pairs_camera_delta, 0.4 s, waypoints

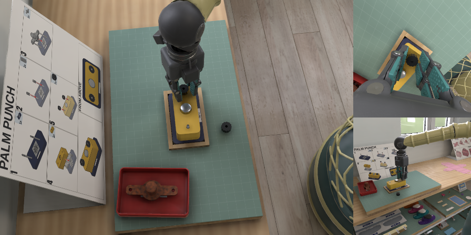R 16 -73 1000, 3 45 89, 91 -38 16, 28. Camera 964, -3 -45 -89

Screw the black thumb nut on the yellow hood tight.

position x=+0 y=+1 z=+0 rotation rx=-1.7 ry=-21.1 rz=-41.2
